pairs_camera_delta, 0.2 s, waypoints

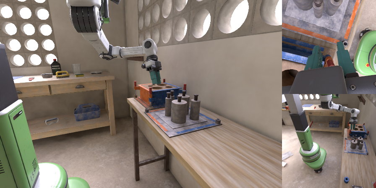R 92 -70 836, 18 98 -12, -67 3 -75, 31. Base. Camera 335, -3 -96 -27

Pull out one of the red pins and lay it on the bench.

position x=-21 y=-1 z=+21 rotation rx=-3.1 ry=+18.9 rz=-5.4 | base forward=+0 left=+0 turn_left=+0.0
